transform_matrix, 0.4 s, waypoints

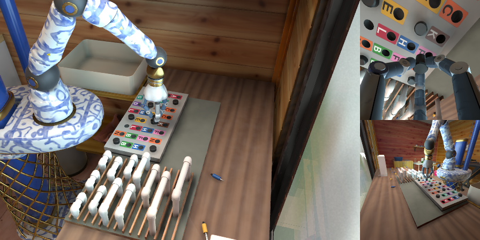R 445 8 117, -5 -7 -100, 96 -29 -3, 19, tips 0 -16 145, 15 9 145, -16 9 145. Base. Camera 540 -948 920, 0 76 -65, 100 0 1
matrix: 0.291 0.955 -0.049 0.445 0.954 -0.294 -0.065 0.008 -0.077 -0.028 -0.997 0.117; gripper: 0.019; thumb: 0.000 -0.016 0.145; index: 0.015 0.009 0.145; middle: -0.016 0.009 0.145
base: 0.000 0.000 0.000

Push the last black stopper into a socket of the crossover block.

matrix: 0.405 0.912 -0.064 0.340 0.911 -0.408 -0.054 0.031 -0.075 -0.037 -0.997 0.104; gripper: 0.022; thumb: 0.000 0.012 0.127; index: -0.020 -0.011 0.115; middle: 0.020 -0.012 0.115
